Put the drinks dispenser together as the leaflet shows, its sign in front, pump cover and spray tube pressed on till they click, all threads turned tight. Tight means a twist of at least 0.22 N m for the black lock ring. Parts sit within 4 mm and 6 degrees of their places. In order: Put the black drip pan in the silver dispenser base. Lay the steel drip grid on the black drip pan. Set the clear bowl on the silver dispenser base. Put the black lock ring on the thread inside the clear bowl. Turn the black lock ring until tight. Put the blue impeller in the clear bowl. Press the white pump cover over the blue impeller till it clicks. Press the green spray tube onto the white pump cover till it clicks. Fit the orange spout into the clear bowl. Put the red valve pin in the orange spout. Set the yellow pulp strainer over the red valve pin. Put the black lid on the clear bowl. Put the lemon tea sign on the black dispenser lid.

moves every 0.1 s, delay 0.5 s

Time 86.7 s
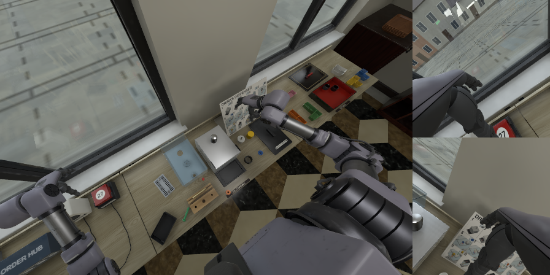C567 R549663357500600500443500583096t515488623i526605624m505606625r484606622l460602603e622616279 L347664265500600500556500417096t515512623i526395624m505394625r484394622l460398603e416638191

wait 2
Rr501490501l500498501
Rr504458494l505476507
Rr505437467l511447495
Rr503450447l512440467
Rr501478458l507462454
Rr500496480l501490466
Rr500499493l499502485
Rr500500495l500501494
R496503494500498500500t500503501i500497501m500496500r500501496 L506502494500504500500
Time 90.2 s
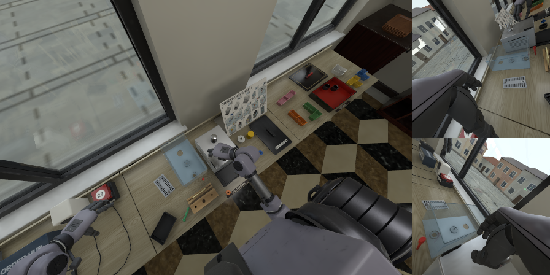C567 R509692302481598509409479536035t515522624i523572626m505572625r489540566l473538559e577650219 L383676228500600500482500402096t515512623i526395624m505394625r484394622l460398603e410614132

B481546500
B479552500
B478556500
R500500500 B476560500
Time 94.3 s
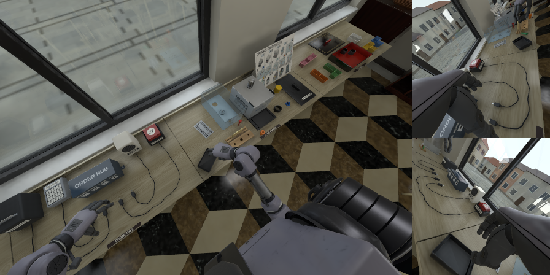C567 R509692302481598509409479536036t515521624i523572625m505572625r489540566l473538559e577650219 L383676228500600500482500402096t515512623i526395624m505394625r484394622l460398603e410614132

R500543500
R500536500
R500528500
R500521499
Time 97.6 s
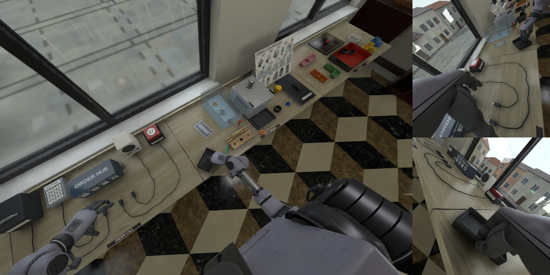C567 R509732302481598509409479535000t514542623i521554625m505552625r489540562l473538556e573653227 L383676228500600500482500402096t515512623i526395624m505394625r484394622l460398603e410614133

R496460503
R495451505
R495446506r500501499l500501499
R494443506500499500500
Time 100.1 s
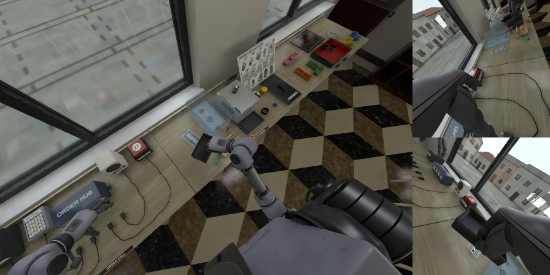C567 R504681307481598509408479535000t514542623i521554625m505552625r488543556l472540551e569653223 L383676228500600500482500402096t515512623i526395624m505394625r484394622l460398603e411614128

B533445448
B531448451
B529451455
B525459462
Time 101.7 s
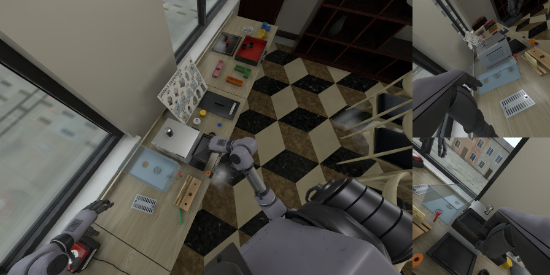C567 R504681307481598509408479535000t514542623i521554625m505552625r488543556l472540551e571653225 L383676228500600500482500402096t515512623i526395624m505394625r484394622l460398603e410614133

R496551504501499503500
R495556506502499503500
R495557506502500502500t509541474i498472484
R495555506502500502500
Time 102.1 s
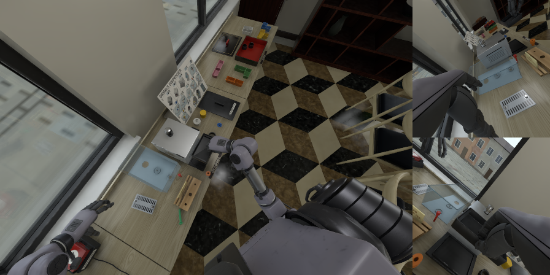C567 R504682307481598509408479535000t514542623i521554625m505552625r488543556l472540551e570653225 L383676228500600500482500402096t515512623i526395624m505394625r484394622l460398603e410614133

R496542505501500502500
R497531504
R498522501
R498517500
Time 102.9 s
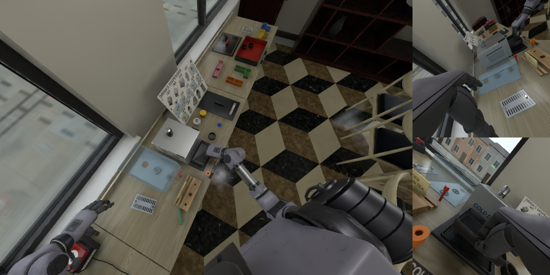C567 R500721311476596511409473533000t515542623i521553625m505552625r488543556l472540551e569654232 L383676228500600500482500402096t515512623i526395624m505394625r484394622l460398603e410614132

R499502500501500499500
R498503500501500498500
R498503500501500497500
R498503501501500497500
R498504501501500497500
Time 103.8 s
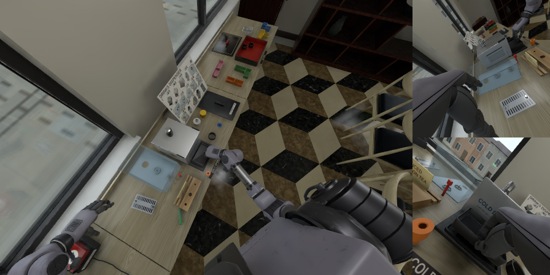C567 R499726311478597512409476533000t515542623i521553625m505552625r488543556l472540551e566654233 L383676228500600500482500402096t515512623i526395624m505394625r484394622l460398603e410614133

R500505500
R500505500
R500504500
R500500500
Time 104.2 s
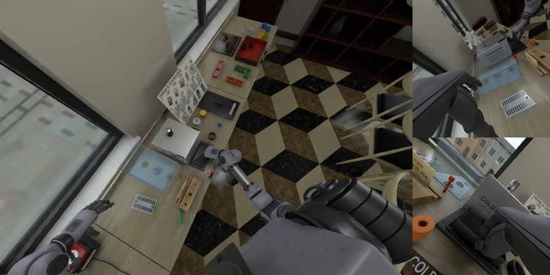C567 R499727311482597513408479532000t515542623i521553625m505552625r488543556l472540551e564655233 L383676228500600500482500402096t515512623i526395624m505394625r484394622l460398603e410614133

Rt507540474m500477484
hold
hold
hold
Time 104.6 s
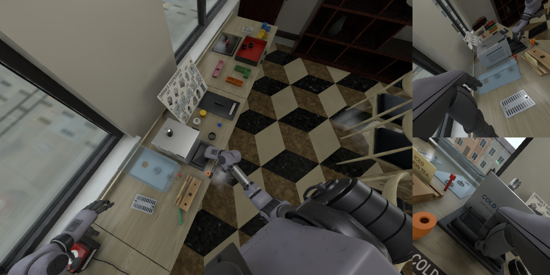C567 R499729311482597514408478532000t515542623i521553625m505552625r488543556l472540551e563655233 L383676228500600500482500402096t515512623i526395624m505394625r484394622l460398603e410614133

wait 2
Lr501507501l500501500
Lr503533498l504518506
Lr505561474l510548499
Lr504554453l512561473
Lr502529451l508541454
Lr500506470l502515460
hold
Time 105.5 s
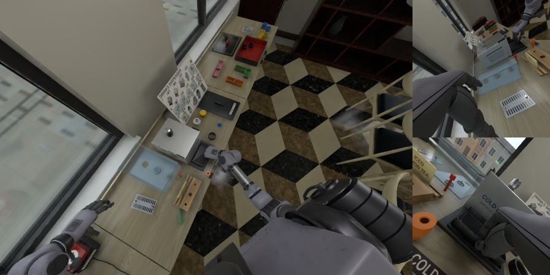C567 R499729311482597514408479532000t515542623i521553625m505552625r488543556l472540551e564655233 L383676228500600500482500402096t515512623i526395624m505394625r484399622l461400604e410614133

Lr500500496l500500494
Rt504524489i499484492m500487492 L500503501500497500500t500497501i500503501m500503500
Rt500502499i500498499m500499499 L501510503500491501500t500494501i499506501m500507500
R500500500t500499500i500501500m500501500 L503519506501484502500t500491501i499509501m500510500
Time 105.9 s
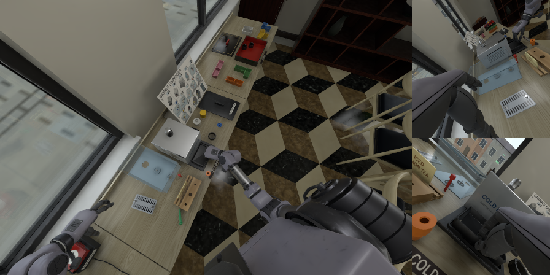C567 R499729311482597514408479532000t515542623i521553625m505552625r488543556l472540551e564655233 L383676228500600500482500402096t515512623i526395624m505394625r489460573l473463571e410614133

L504527509501477503500t500490501i499510500m500510500
Ri500501500m500501500 L504532510501472503500t500490500i499510500m500510500
Rt500500499 L504533511501470504500t500489500i499510500m500511500
R500495500t500496500i500504500m500504500 L504535511500469504500t500489500i499510500m500511500
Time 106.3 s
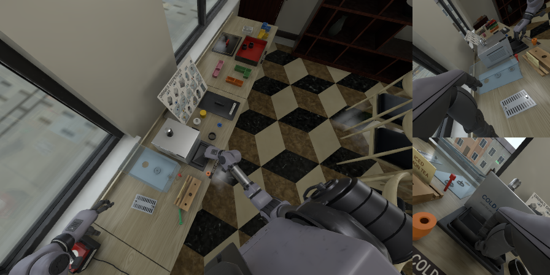C567 R499729311482597514408479532000t515541624i521553625m505552625r488543556l472540551e564655233 L383677229500600500485500401096t515511623i526396625m505395625r489460566l473463560e411615133

R502483501t500491500i501508499m500508499r500498504l500498504 L505534511500470504500t500489500i499510500m500511500
R508471506499499499500m500507500r500497506l501497505 L504534511500470504500t500489500i499510500m500511500
R519465512498498497500t500496501i500504500r500498508l501498506 L504534511500470504500t500491500i500504500m500505500
R529462519498497496500l500499505 L505534512500470505500t500498500i500505500m500505500
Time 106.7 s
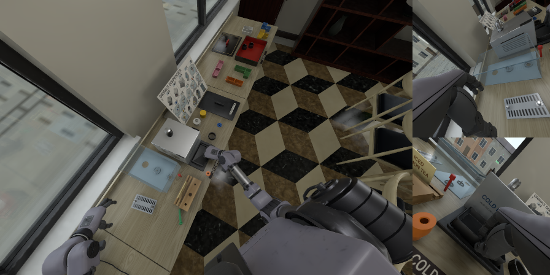C567 R499729311482597514408479532001t515539624i521556626m505555625r488543556l472540551e564655233 L384689232497600501520501402074t515498625i524410626m505409625r489460566l473463560e428634138

R535461522497496496500r500500504 L505535512500469505500t500497500
R537462523497496496500i500499500 L505533512500471504500i500504499l500500499
R537462524497496496500 L504529511501475504500t501487498i499507499m500506499r500500498l500500498
R535463523497496496500 L503523509501480503500t500499500i500501500m500501500r500500499l500500499
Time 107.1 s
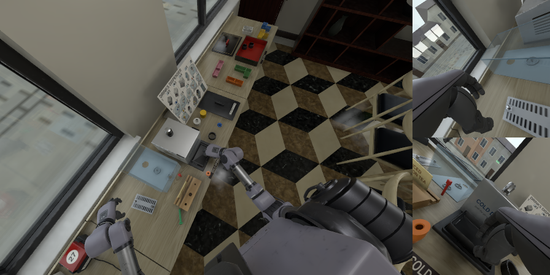C567 R501720313483598513407480532016t515531624i522563625m505562625r489540561l473538555e566654232 L386703237493600499561503420047t515485625i523422626m505423625r489460566l473463560e454651154

R536462523497496495500 L503518506500484502500i500498500m500499500r500500501l500500501
R537462524497497495500 L502511505500490502500r500500501l500500501
R536463523497497496500 L500505502500496501500
R534466521497496496500
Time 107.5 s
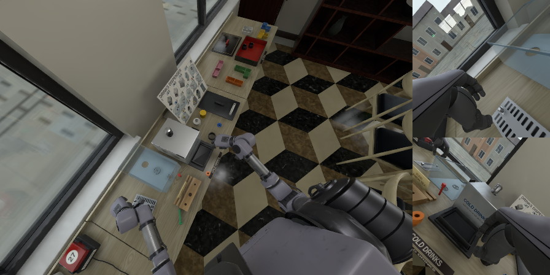C567 R516704322489599509405487527016t515531625i522563625m505562625r489540566l473537559e582652242 L387717241489599495588507453039t515481625i523427625m505426625r489460566l473463559e467655172

R529470518497496497500
R521477514498498498500
R510489507
hold
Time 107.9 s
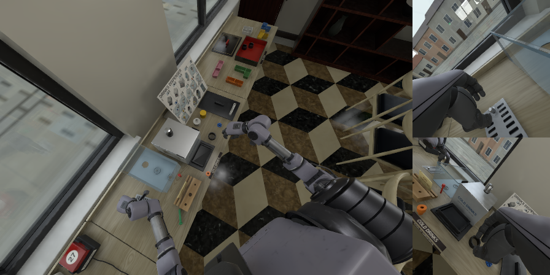C567 R532687332496600504403495523016t515531625i522562625m505562625r489540566l473537559e605640260 L388724244487599493595511471039t515480625i523426625m505426625r489460566l473463559e469655181

hold
hold
hold
L500512499t500497500m500501500
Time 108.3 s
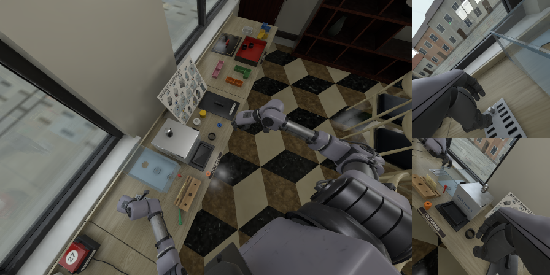C567 R543676338500600501402500519016t515531625i522562625m505562625r489540566l473537559e622616277 L388724244487599493595510472039t515480625i523426625m505426625r489460566l473463559e469655181

L501522498t500494500i500504500m500505500
L501522499t500494500i499507500m500508500
L500515500t500495500i499509500m500505500
R500500500 L499508500t500495500i500504500m500505500
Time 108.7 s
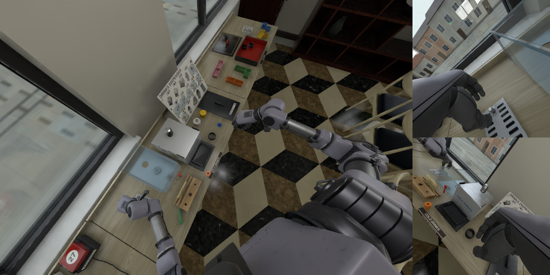C567 R544676338500600500402500519016t515531625i522562625m505562625r489540566l473537559e623614278 L388724244487599493595510472039t515480625i523426625m505426625r489460566l473463559e469655181

Lt500499500m500501500
Lt501490497i500503499m500505498r500500499l500500499
Lt502480494i499509498m500509497r500500497l500500498
Lt502479493i499510497m500510496l500500497
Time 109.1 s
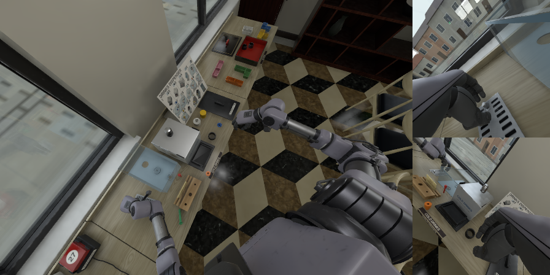C567 R544676338500600500402500519016t515531625i522562625m505562625r489540566l473537559e623614278 L388731243487599493595510472028t515475625i522431625m505432625r489460566l473463559e467655182

L500500500t502482493i499510497m500509497r500500497
Lt502484493i499509497m500509497r500500497l500500498
Ll500500498
Lt502483493i499511497m500510496r500500497l500500498
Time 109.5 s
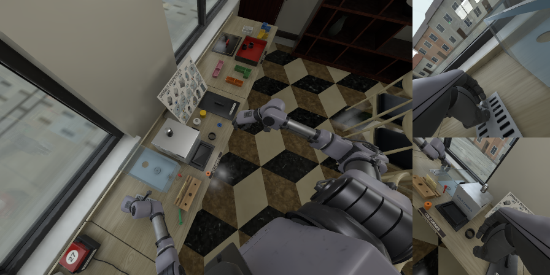C567 R544676338500600500402500519016t515531625i522562625m505562625r489540566l473537559e623614278 L388732243487599493595510472017t516468623i522436625m505437624r489460566l473463559e466655183

Lt502482492i499512496l500500498
Lt502481492m500510496r500499497l500499498
L500501500i499513496m500511496l500499498
hold
Lt502480491m500511495r500499498l500499498
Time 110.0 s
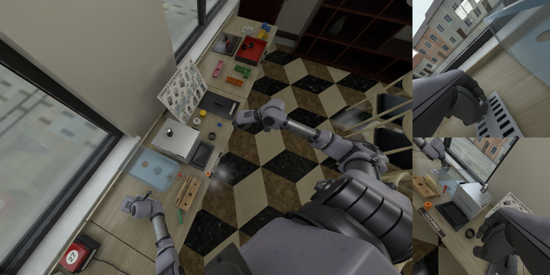C567 R544676338500600500402500519016t515531625i522562625m505562625r489540566l473537559e623614278 L388733243487599493595510472003t516459621i522440624m505442623r489460561l473463556e466655183

hold
hold
hold
hold
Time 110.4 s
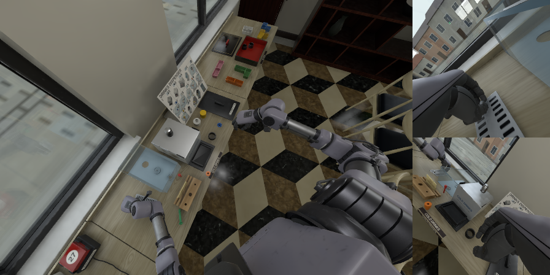C567 R544676338500600500402500519016t515531625i522562625m505562625r489540566l473537559e623614278 L388733243487599493595511472002t516459622i522441624m505443624r488459558l473462553e466655183

L501487501500502500500
L503472502500505500500
L507459506499512501500
L512450510498520502500
L514446513498524502500
L515445513498525502500
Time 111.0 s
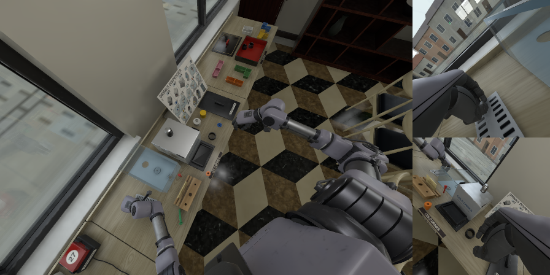C567 R544676338500600500402500519016t515531625i522562625m505562625r489540566l473537559e623614278 L388732243487599493595510471002t516459622i522441625m505443624r488458556l472461551e466655183

L514445513498526502500
L514446512498526502500
L513452511498523501500
L511461509498519501500
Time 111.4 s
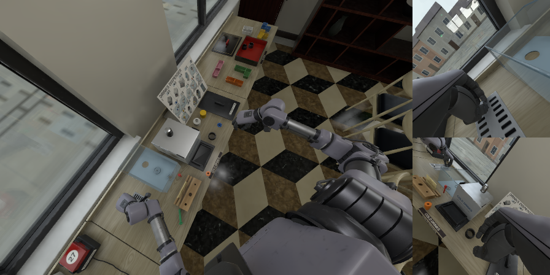C567 R544676338500600500402500519016t515531625i522562625m505562625r489540566l473537559e623614278 L392713247484599495586512451002t516459622i521441625m505443624r488458556l472461551e473655178

L506476506499511501500
L501493502499504500500
hold
hold
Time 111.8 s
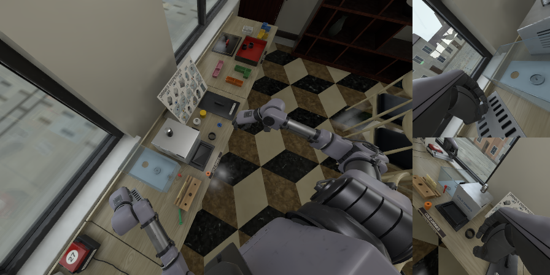C567 R544676338500600500402500519016t515531625i522562625m505562625r489540566l473537559e623614278 L398690252479598499562513423002t516459622i521441625m505444624r488458556l472461551e479654176

hold
hold
B500497499
B500489495
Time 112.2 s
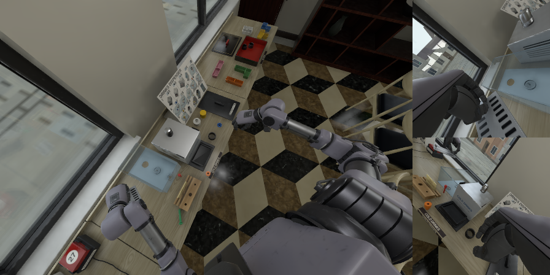C567 R544676338500600500402500519016t515531625i522562625m505562625r489540566l473537559e623614278 L400682254478598501550512414002t516459622i521441625m505444624r488458556l472461551e479655178

B501478489
R503499502500500499500 L503500502 B501466483
B502455478
B502446473
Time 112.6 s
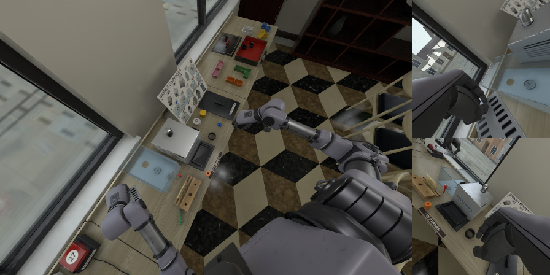C567 R544676338500600500402500519016t515531625i522562625m505562625r489540566l473537559e623614278 L400682254478598501550512414002t516459622i521441625m505444624r488458556l472461551e478655178

B501440471
B501435468
B501433467
B502434467
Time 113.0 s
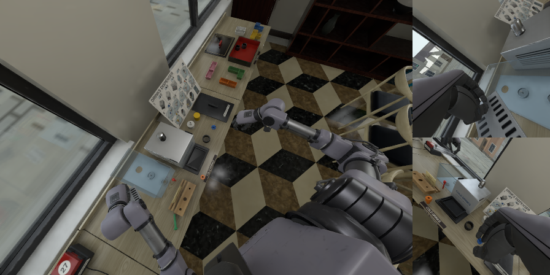C567 R543676338500600500402500519016t515531625i522562625m505562625r489540566l473537559e621614277 L400682254478598501550512414002t516459622i521441625m505444624r488458556l472461551e477655176

B502438469
B501442472
B501448475
B501457479
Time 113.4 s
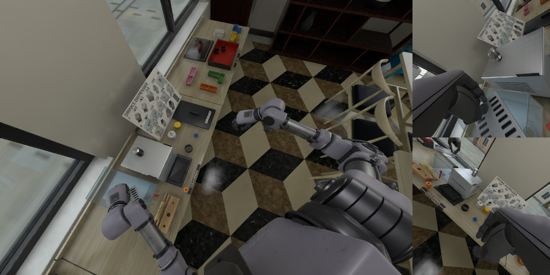C567 R544676338500600500402500519016t515531625i522562625m505562625r489540566l473537559e619614277 L400682254478598500550512414002t516459622i521441625m505444624r488458556l472461551e476655176

B501468483
R497501498 B501480489
R498501498 B500491496
hold
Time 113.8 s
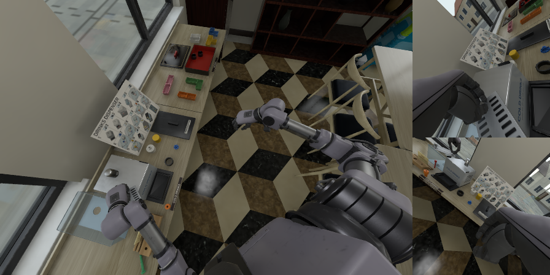C567 R544676338500600500402500519016t515531625i522562625m505562625r489540566l473537559e620614277 L400682254478598500551512414002t516459622i521441625m505444624r488458556l472461551e476655176

hold
hold
hold
hold
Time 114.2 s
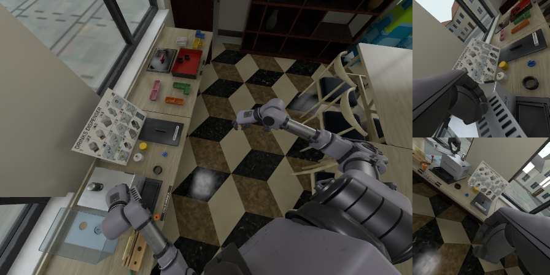C567 R544676338500600500402500519016t515531625i522562625m505562625r489540566l473537559e622614278 L401682254478598500551512415002t516459622i521441625m505444624r488458556l472461551e478655178

hold
L505500504499509500500
L511500509499519501500
L514499513498527501500
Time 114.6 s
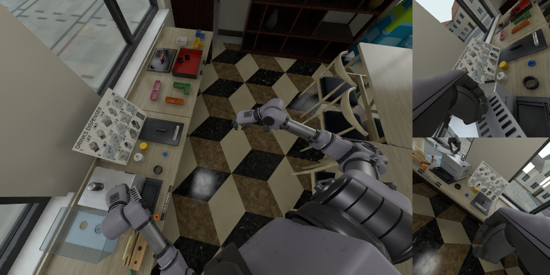C567 R544676338500600500402500519016t515531625i522562625m505562625r489540566l473537559e623615278 L400682254478598501550512414002t516459622i521441625m505444624r488458556l472461551e479655178

L516499515498531501500
L517500516498532501500
L517505515497531501500t501479490r500499500l500499500
L514524512498525500500
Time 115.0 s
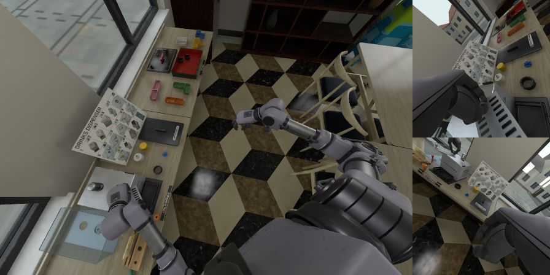C567 R544676338500600500402500519016t515531625i522562625m505562625r489540566l473537559e623615278 L402682255478598502543511410002t516459622i521441625m505444624r488458556l472461551e478655178

L509543509499518499500
L505553504499510499500
L501551501
L500543500
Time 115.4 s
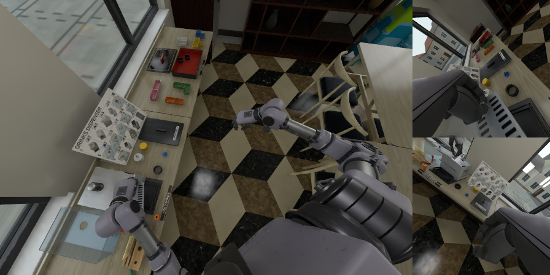C567 R544676338500600500402500519016t515531625i522562625m505562625r489540566l473537559e623615278 L409683262478597509500509400002t516459622i521441625m505444624r488458556l472461551e473655178

L500531500
L500523500
L500518500
L500510500
